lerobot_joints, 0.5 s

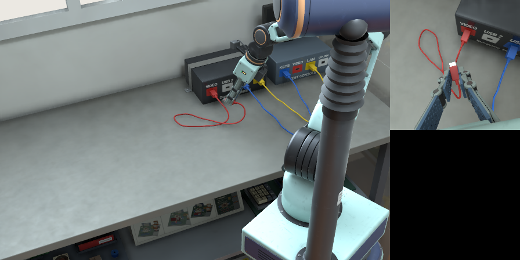R joints -98 -56 -120 99 -46 37 -20, 529 -307 93, 40 10 -91, 22 -97 -1, 17. Torso joints 406. Base. Camera -429 816 1112, 56 -55 -61, -72 -69 -4
{"j1.pos": -98.5, "j2.pos": -56.2, "j3.pos": -120.0, "j4.pos": 99.3, "j5.pos": -46.2, "j6.pos": 36.7, "j7.pos": -20.5, "grip.pos": 12, "t1.pos": 405.8, "forward.pos": 0.0, "left.pos": 0.0, "turn_left.pos": 0.0}

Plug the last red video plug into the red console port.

{"j1.pos": -93.0, "j2.pos": -57.6, "j3.pos": -123.7, "j4.pos": 91.5, "j5.pos": -43.9, "j6.pos": 37.6, "j7.pos": -20.2, "grip.pos": 0, "t1.pos": 406.4, "forward.pos": 0.0, "left.pos": 0.0, "turn_left.pos": 0.0}
